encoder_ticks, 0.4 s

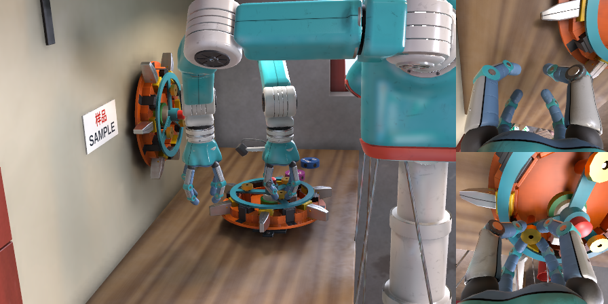R joints 82 23 -101 108 74 -65 -131, 306 -35 100, 0 1 -100, -55 -83 0, 23, tips 0 -19 122, 18 0 123, 0 17 122, -19 0 122. L joints 92 26 -108 84 -80 56 -43, 458 75 129, -1 -1 -100, -41 -91 1, 45, tips 0 29 123, 29 0 123, 0 -29 123, -29 0 123. Torso joints 574. Base. Camera 98 1233 592, 24 -93 -29, -97 -24 -5
2980,2305,904,3282,2888,1307,562,23,0,-19,122,18,0,123,0,17,122,-19,0,122,3091,2349,823,3004,1133,2686,1560,45,0,29,123,29,0,123,0,-29,123,-29,0,123,574,0,0,2048

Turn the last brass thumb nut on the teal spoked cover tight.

2927,2312,959,3282,2859,1246,1169,8,0,-9,118,3,-1,115,0,4,116,-4,-1,115,3092,2350,824,3004,1133,2687,1560,45,0,28,123,28,0,123,0,-29,123,-29,0,123,574,0,0,2048
